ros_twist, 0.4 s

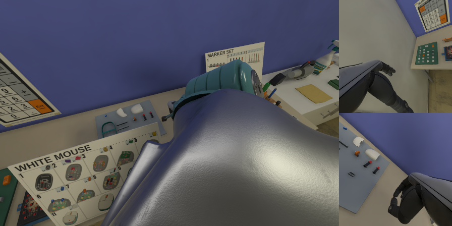R 208 -484 882, 0 0 -100, 60 -80 0, 0, tips 17 35 106, 19 54 108, 7 44 68. L 399 459 1240, 0 0 -100, -100 0 0, 96, tips 15 12 123, 21 -106 124, 4 -106 125. Base. Head -69 51. Camera 66 -71 1454, 23 -59 -78, -93 -36 0

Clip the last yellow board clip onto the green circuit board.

right_twist: {linear: {x: -0.254, y: 0.079, z: -0.022}, angular: {x: 0.00, y: 0.00, z: -0.64}}
right_gripper: {position: 0.000}
right_thumb: {thumb_x: 0.000, thumb_y: 0.000, thumb_z: 0.000}
right_index: {index_x: 0.000, index_y: 0.000, index_z: 0.000}
right_middle: {middle_x: 0.000, middle_y: 0.000, middle_z: 0.000}
left_twist: {linear: {x: 0.000, y: 0.000, z: 0.000}, angular: {x: 0.00, y: 0.00, z: 0.00}}
left_gripper: {position: 0.096}
left_thumb: {thumb_x: 0.000, thumb_y: 0.000, thumb_z: 0.000}
left_index: {index_x: 0.000, index_y: 0.000, index_z: 0.000}
left_middle: {middle_x: 0.000, middle_y: 0.000, middle_z: 0.000}
cmd_vel: {linear: {x: 0.000, y: 0.000}, angular: {z: 0.000}}
head: {pan: 0.00, tilt: 0.00}
